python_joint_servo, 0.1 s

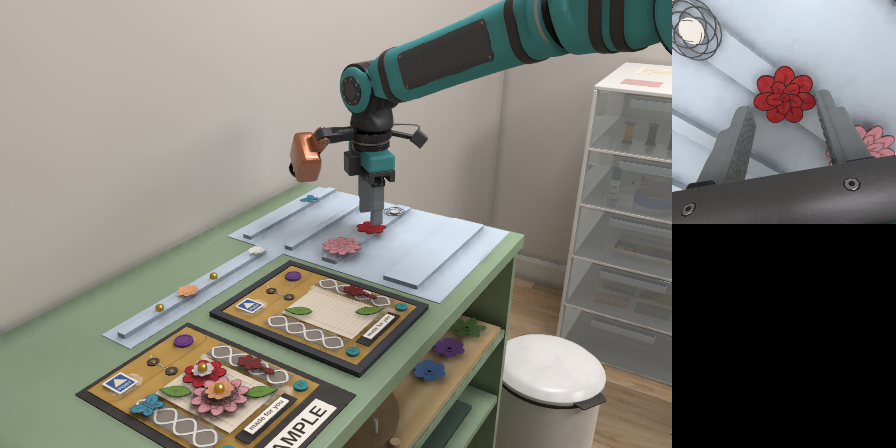R joints 28 9 103 0 68 -68, 651 -312 34, 0 1 -100, -65 76 1, 48. Camera 290 671 494, 36 -83 -42, -92 -39 -2
arm.servo_j([0.487, 0.165, 1.799, 0.005, 1.180, -1.194])
arm.gripper.move(0.048)

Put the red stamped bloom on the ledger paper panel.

arm.servo_j([0.489, 0.171, 1.817, 0.005, 1.157, -1.195])
arm.gripper.move(0.064)
